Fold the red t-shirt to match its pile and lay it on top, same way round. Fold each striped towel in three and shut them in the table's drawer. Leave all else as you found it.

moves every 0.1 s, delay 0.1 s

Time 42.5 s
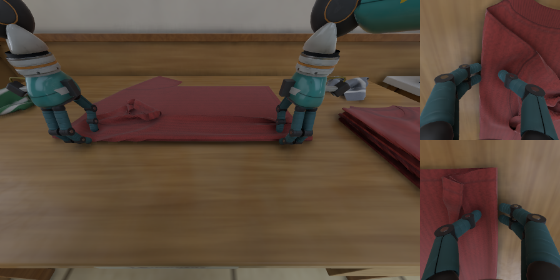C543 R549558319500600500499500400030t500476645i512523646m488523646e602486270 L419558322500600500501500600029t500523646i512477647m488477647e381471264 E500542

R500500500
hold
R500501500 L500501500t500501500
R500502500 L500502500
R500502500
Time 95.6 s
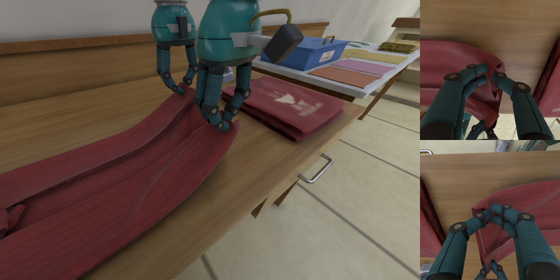C543 R506534302500600500418500443000t500495646i512509646m488509646e577486281 L481533337499600500582500557000t500505646i512488647m488490646e428479286 E500542

R486468489e490470509 L486468490
R485467488e489466508 L484468489
R484468488e487467506 L482468488
R483469487e485471504 L481469487e476478495
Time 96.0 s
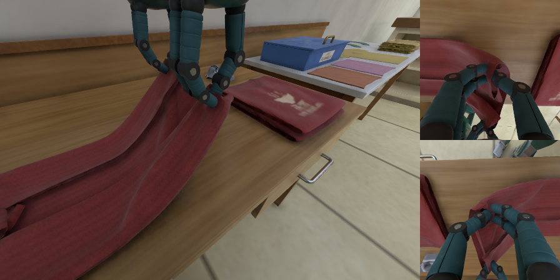C543 R500519297500600500418500443000t500495646i512509646m488509646e573473285 L475519333500600500582500557000t500505646i512488647m488490646e420473285 E500542

R482473486e484470503 L481472486e476475494
R482474486e482471502 L481473486e476473492
R482476487 L481476487e478479491
R482479487 L481479487e479481490
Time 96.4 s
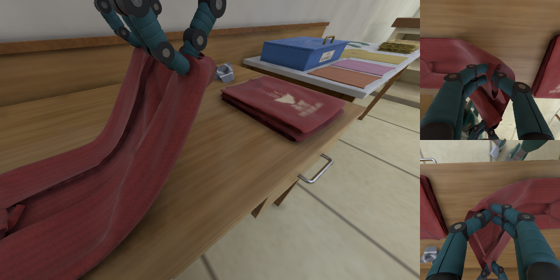C543 R492507292500600500418500443000t500495646i512509646m488509646e566460287 L467506327500600501582500557000t500505646i512488647m488490646e409463283 E500542

R483482487e482481499 L482482488e480480489
R484483488e485474497 L484483489500500500500
R487487490e487481497 L487487490
R489491492 L489491492
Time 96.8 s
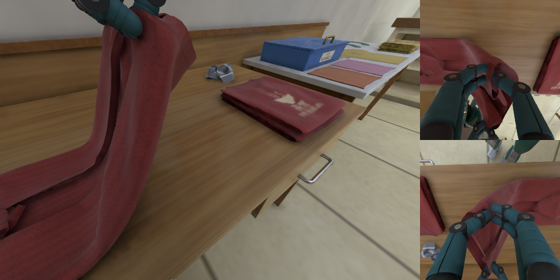C543 R484499286499600500418499443000t500495646i512509646m488509646e559452286 L459499322500600501582500557000t500505646i512488647m488490646e401456278 E500542

R494495496 L493495496
L498498499
hold
hold
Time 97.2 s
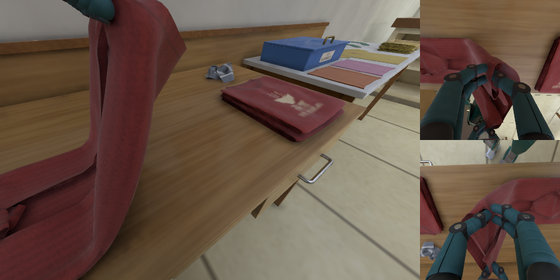C543 R482498285499600500418499443000t500495646i512509646m488509646e556449286 L457497320500600500582500557000t500505646i512488647m488490646e398454277 E500542

hold
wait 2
L500499501
hold
hold
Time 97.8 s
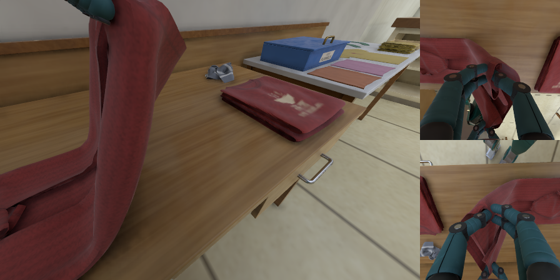C543 R482498285499600500418499443000t500495646i512509646m488509646e556449286 L457497321500600500582500557000t500505646i512488647m488490646e398454277 E500542

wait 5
B498503500
B495508500
R499499499500500499500 B491513500
B488517500
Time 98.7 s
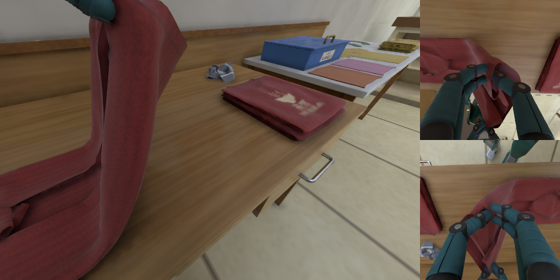C543 R482498285499600500418499443000t500495646i512509646m488509646e556449286 L457497321500600500582500557000t500505646i512488647m488490646e399454277 E500542

B485521500
B482524500
B480528500
L499500499 B478531500
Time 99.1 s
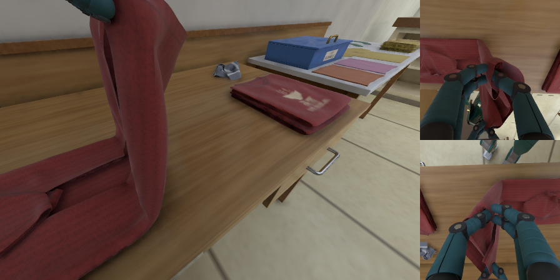C543 R482497285500600500418499443000t500495646i512509646m488509646e557449287 L457497321500600500582500557000t500505646i512488647m488490646e400454278 E500542

B476533500
B475536500
B474537500
R499500500 B473538500
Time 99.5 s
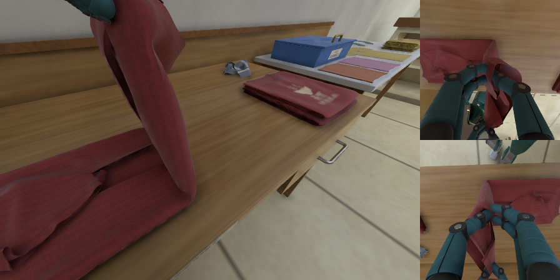C543 R482497285500600500418500443000t500495646i512509646m488509646e557449287 L457497320500600500582500557000t500505646i512488647m488490646e400454278 E500542

B473538500
B473537499
B474536499
B475535500
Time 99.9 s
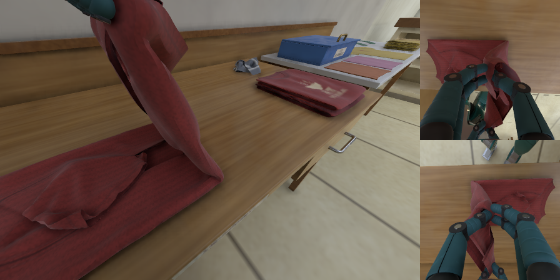C543 R482497285500600500418500443000t500495646i512509646m488509646e558449287 L457497321500600500582500557000t500505646i512488647m488490646e400454278 E500542

B477533500
B479530500
B481527500
B483523500
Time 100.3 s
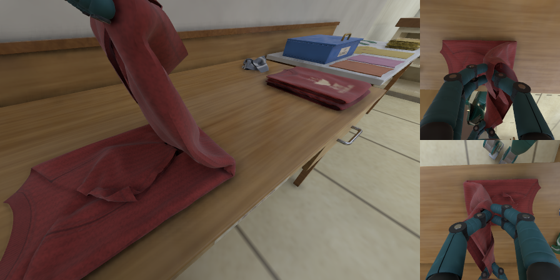C543 R482497285500600500418500443000t500495646i512509646m488509646e557449287 L457497320500600500582500557000t500505646i512488647m488490646e400454278 E500542

B486519500
B490514500
B493510500
B496506500
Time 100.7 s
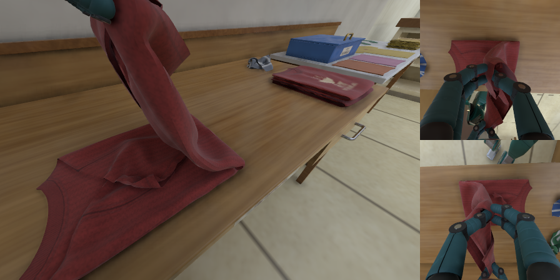C543 R482497285500600500418500443000t500495646i512509646m488509646e556449286 L457497320500600500582500557000t500505646i512488647m488490646e399454277 E500542

hold
hold
hold
hold
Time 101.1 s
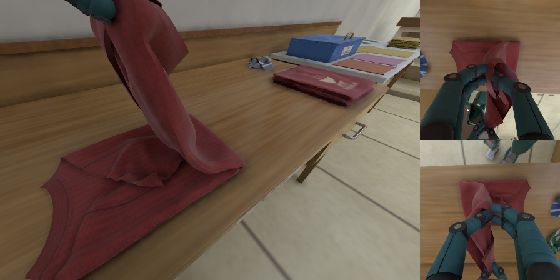C543 R482497285500600500418500443000t500495646i512509646m488509646e555449286 L457497320500600500582500557000t500505646i512488647m488490646e398454277 E500542

hold
hold
hold
hold
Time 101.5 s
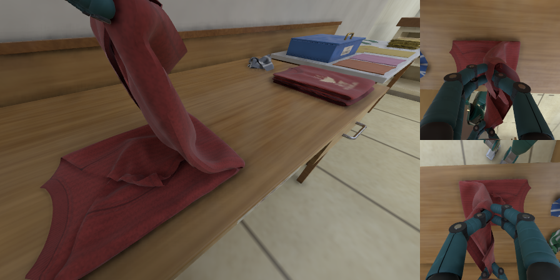C543 R482497285500600500418500443000t500495646i512509646m488509646e555449286 L457497320500600500582500557000t500505646i512488647m488490646e398454277 E500542

hold
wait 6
R497502498 L497502498
R495505495 L494505495
R492509493 L492508494
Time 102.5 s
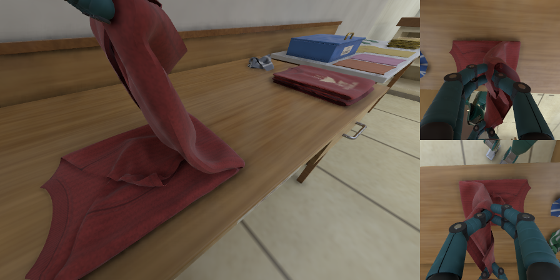C543 R482498285500600500418500443000t500495646i512509646m488509646e555449286 L456497320500600500582500557000t500505646i512488647m488490646e398454276 E500542

R491511493 L491510494
R490512492 L490512493
R489513491 L489514491
R488516491 L488516491
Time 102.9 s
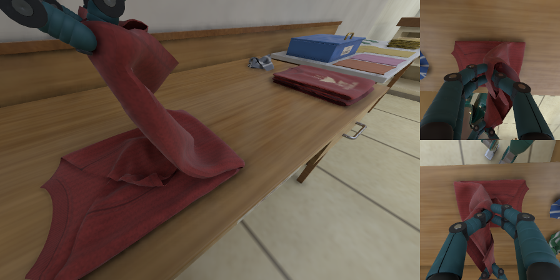C543 R478502282500600500418500443000t500495646i512509646m488509646e551451286 L453501318500600500582500557000t500505646i512488647m488490646e393456274 E500542

R488517490 L487517490
R487518490 L487518490
R486519490 L486519490
R485521489501500500500 L485521489500499499500
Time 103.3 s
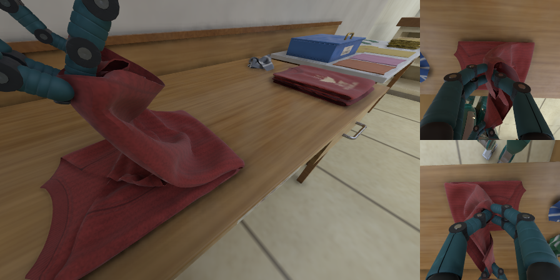C543 R473509278500600500418500443000t500495646i512509646m488509646e546455286 L447509313500600500582500557000t500505646i512488647m488490646e387460270 E500542

R485521488502500499500 L485522489501499498500
R485522489502500498500 L485522489502500498500
R485523489502500498500 L484523489502500498500
R485523489502500497500 L484523489502500497500
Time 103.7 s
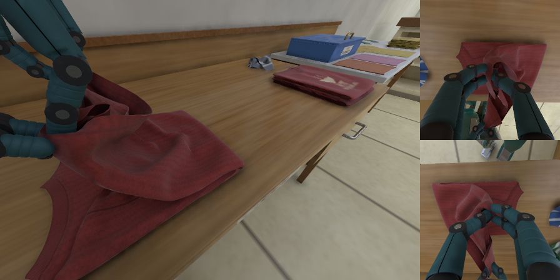C543 R466519273502600502418503443000t500495646i512509646m488509646e538459284 L441518309502600502582498557000t500505646i512488647m488490646e380463263 E500542

R485524489502500497500 L484524489502500497500
R485523490502500498500 L486523489502500497500
R486524490502500498500 L487523490502500497500
R488523491502500497500 L488523491502500497500
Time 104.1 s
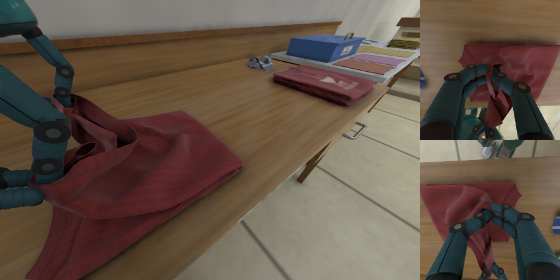C543 R459529269506600504418507443000t500495646i512509646m488509646e528463281 L434528304506600505582492557000t500505647i512488647m488490646e373466254 E500542

R489523492503500497500 L488523492502500497500
R490522493503500497500 L490522493502500496500
R491521493502500497500 L491521494502500496500
R492520494502500498500 L492520494502500497500
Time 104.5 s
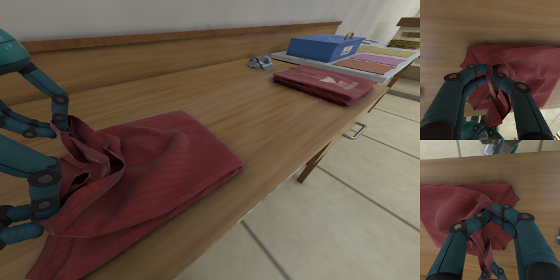C543 R455539265511599508419514443000t500495646i512509646m488509646e519468277 L429538301511599508581487557000t500506647i512489647m488490646e368468247 E500542

R493519495502500498500 L493519495502500498500
R494517495502500498500 L494517496502500498500
R494515496502500498500 L494516496502500498500
R495513497 L495513496502500498500
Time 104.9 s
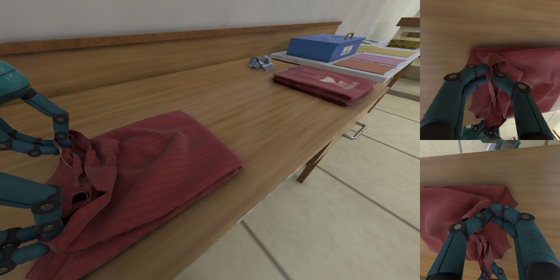C543 R451547263515598510419518444000t500495646i512509646m488509646e513472273 L426546299515598510581482556000t500506647i512489647m488490646e366470242 E500542

R497511498501500499500 L497510497
R499506499 L498506499501500499500
L500502500
hold
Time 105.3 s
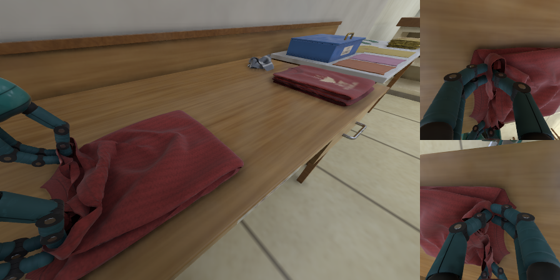C543 R450552262517598512420521444000t500495646i512509646m488509646e510474271 L425551298517598512580479556000t500506647i512489647m488490646e365471240 E500542

hold
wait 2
R500500499 L500501499
R500501499 L500502499
hold
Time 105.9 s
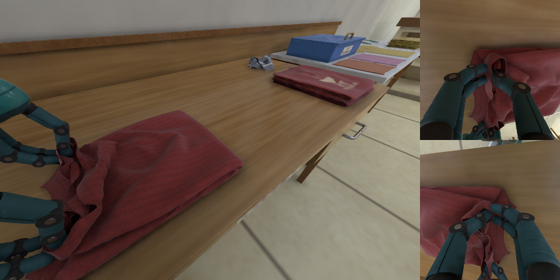C543 R450552262517598512420520444000t500495646i512509646m488509646e510474271 L425551298517598513580479556000t500506647i512489647m488490646e365471240 E500542

hold
hold
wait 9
R500501500499500501500t500525484i500481491m500481491 L500500500498500502500t500473483i500521490m500519491
R499502500498500503500t500511492i500492496m500492496 L500501500497500503500t500487490i500511494m500509495
